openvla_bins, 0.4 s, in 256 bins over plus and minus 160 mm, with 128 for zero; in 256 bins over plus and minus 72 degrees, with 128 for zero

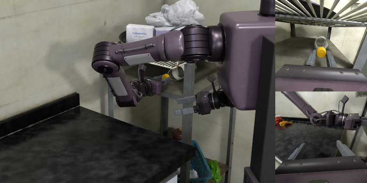R 158 58 1756, -95 18 24, 16 -35 92, 99. L 114 -55 1979, 63 -28 72, 77 23 -59, 30. Camera 850, 0 -93 -36

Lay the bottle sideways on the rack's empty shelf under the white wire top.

128 128 128 128 128 128 228 160 122 168 128 128 128 1
